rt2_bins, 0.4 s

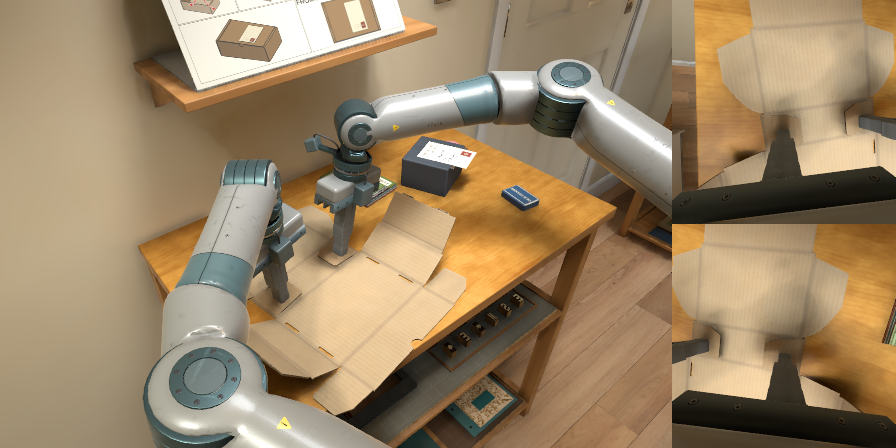R 731 -88 20, 5 14 -99, 1 -99 -14, 0. L 729 73 20, 6 -13 -99, 1 -99 13, 0. Base. Camera 224 455 668, 54 -57 -62, -74 -67 -3

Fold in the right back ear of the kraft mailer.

0 132 121 179 102 113 127 152 132 135 179 154 112 129 164 128 128 128
